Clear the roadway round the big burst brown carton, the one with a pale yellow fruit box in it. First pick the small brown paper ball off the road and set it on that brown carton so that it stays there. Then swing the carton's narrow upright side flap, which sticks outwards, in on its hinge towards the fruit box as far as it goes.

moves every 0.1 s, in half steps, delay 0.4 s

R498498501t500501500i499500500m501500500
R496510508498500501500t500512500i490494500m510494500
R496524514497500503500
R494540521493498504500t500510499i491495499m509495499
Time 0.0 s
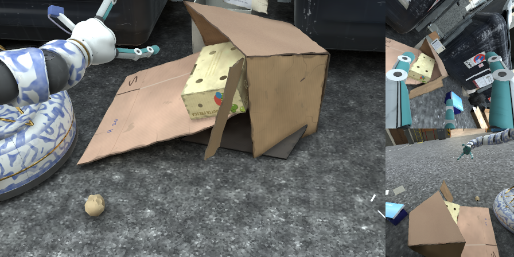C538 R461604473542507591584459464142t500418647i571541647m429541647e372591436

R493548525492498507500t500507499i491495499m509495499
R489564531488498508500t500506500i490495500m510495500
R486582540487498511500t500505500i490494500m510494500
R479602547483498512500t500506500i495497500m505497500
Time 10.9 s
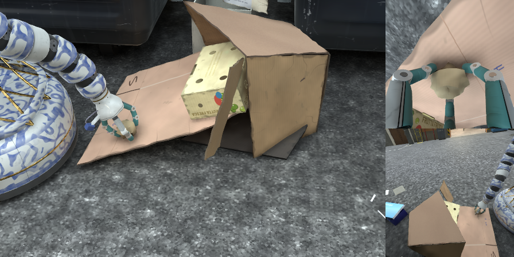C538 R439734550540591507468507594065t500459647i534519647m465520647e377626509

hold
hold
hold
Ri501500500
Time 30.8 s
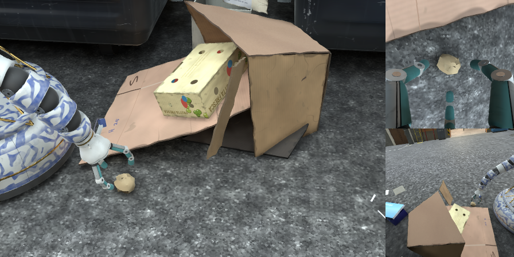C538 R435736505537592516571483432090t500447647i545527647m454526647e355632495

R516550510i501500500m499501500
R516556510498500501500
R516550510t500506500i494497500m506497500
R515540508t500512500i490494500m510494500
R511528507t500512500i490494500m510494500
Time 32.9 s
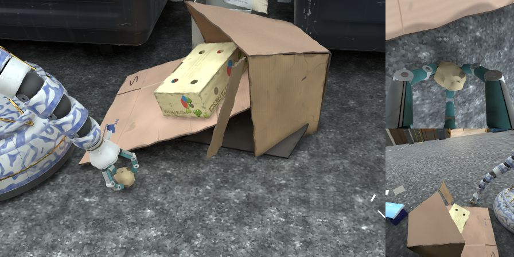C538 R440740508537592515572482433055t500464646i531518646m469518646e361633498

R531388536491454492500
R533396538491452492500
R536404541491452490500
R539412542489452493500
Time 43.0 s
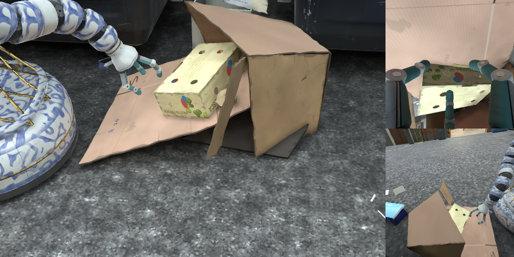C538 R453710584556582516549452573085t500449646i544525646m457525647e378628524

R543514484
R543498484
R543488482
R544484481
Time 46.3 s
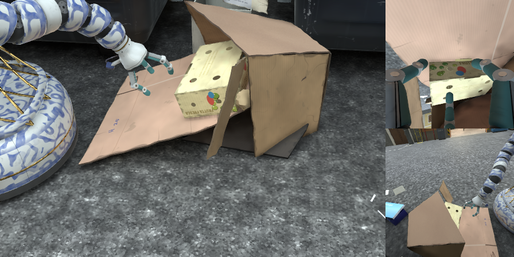C538 R464692564554583513549456576096t500444646i548528646m451528646e388616503

R548418396482500510500
R559428391482498510500
R566434392484498509500
R576442398485498507500e542458468
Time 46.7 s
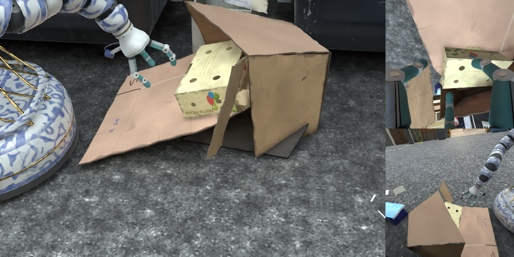C538 R469676549550586507550465579096t500444646i548528646m451528646e396603491

R579450401485500507500e541468476
R582464410487500506500
R582474421489500506500e546486493
R573486439e539502502
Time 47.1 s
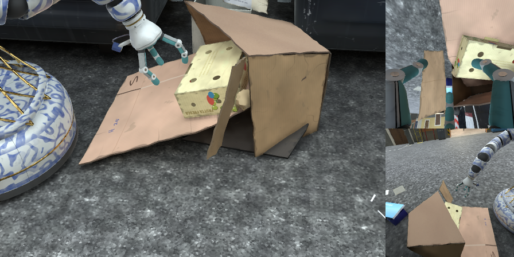C538 R479665531545589499551475583096t500444646i548528646m451528646e404592483

R559494456e532508507
R546498473e523508507
R532502481e518502505
Re509504503
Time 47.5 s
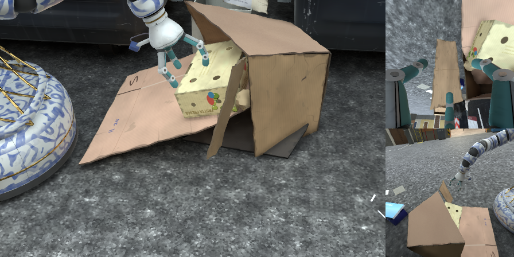C538 R493660517541591494551482584096t500444646i548528646m451528646e411590481

R507500496
hold
hold
hold
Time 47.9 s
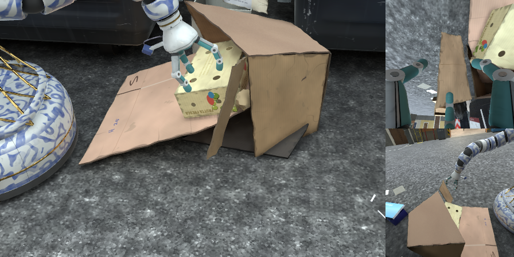C538 R499660513541591494551483584096t500444646i548528646m451528646e414590482

R508498498
R517500493498498501500
R525502488498496501500
R531504484
R532504481499492498500
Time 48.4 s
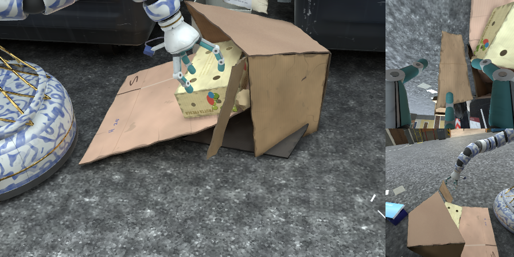C538 R500660513541591493551483584096t500444646i548528646m451528646e414590482

R533504479499488498500
R539504477499478498500
R546506475499472498500
R556510471499464496500m500501501
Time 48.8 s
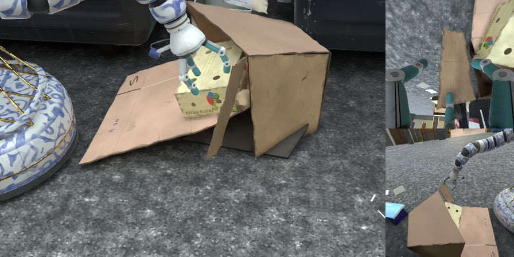C538 R504662510541591494549484585096t500444646i548528646m451528646e418590482

R562512471501460496500
R569512480501456496500
R571514485501454496500
R573512498501454496500m499500500
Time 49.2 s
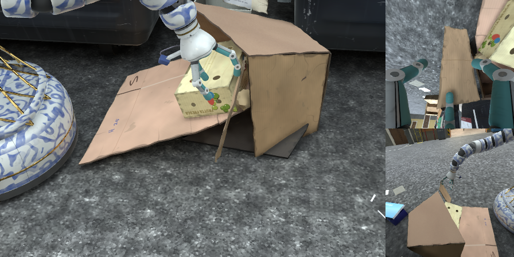C538 R511663507542591499539483591096t500444646i548528646m452528646e420589481

R569512505499454496500
R563510513499456496500
R555512520499458496500
R553508527499460496500e572482548
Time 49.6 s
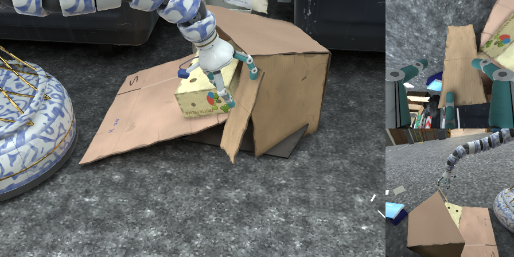C538 R524666503542590512511482598095t500444646i548528646m452528647e429590482

R546512531499460498500e575478549
R546506538499460498500m498501499e580478546
R536508541499462498500e572482540
R529504537499466498500
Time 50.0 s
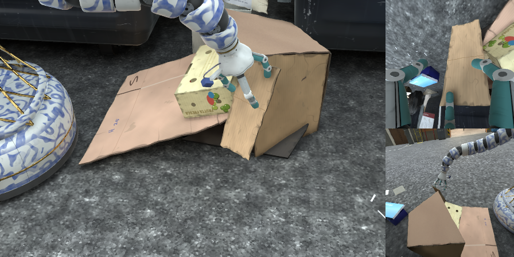C538 R534668506540589522487481597095t500444646i548528646m452528647e441589489

R524500536499470498500m499501500
R515500527500476500500
R511498522500482500500
R507496515499488498500
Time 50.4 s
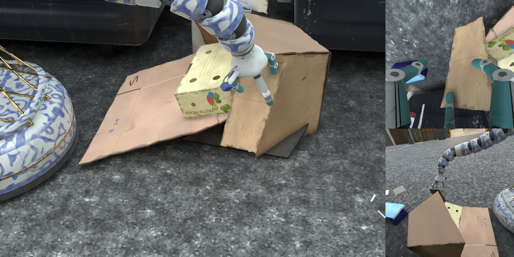C538 R540669513535588531466481592096t500444646i548528646m451528646e453586496

hold
hold
Rm500501500
hold
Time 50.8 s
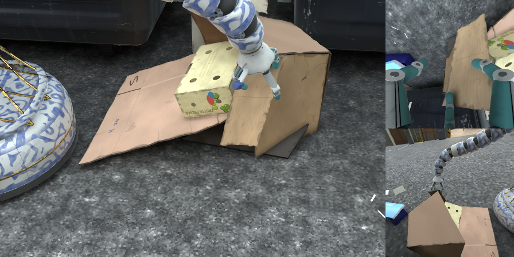C538 R543670517531588535455481587096t500444646i548528646m451528646e459583498

Rm501502501
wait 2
R500494494
R499490484m500503500
R496478468
R492468454500500500500m500500499
R482450445
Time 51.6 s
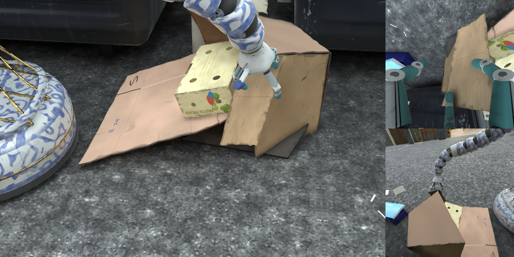C538 R543670517531588535454481587096t500444646i548528646m452527647e459583498

R473436443t500493500i506503500m494502499
R464428448t500488500i511506500m489505500
R466424459
R461434471
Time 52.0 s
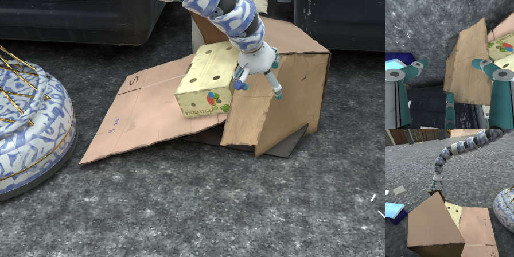C538 R542665510532588535454482587096t500444646i548528646m452529647e456583493

R467444477
R475456487
R480472492
hold
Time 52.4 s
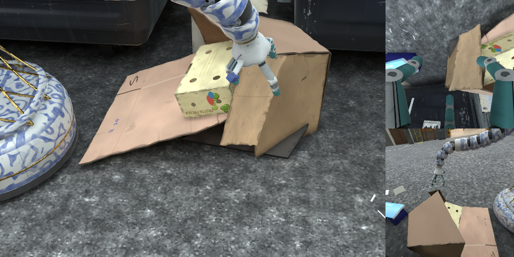C538 R536654502531588535454482587119t500433646i558533647m442534647e448582482

R496490499
hold
hold
hold
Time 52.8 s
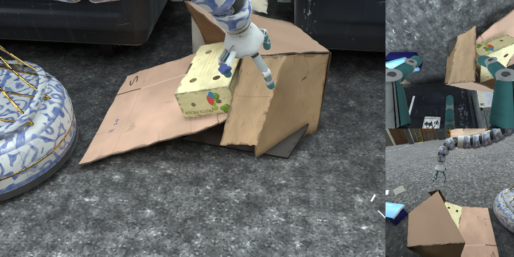C538 R533648501531588535454482587119t500432646i559534646m442534647e444581477

hold
hold
hold
hold
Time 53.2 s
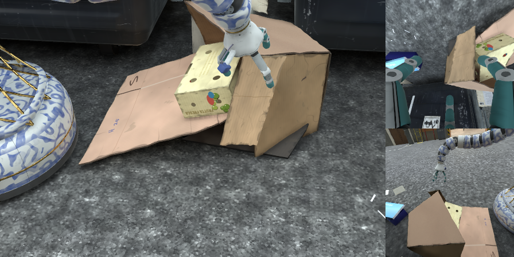C538 R532648501531588535454481587119t500432646i559534646m442534647e444581477

hold
hold
hold
hold
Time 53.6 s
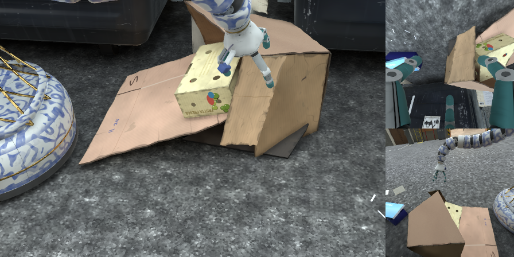C538 R532648500531588535454481587119t500432646i559534646m442534647e444581477

hold
hold
hold
hold
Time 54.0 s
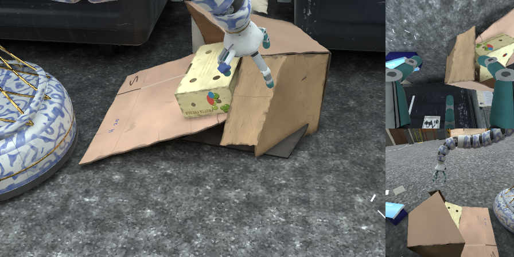C538 R532648500531588535454481587119t500432646i559534646m442534647e444581477

done
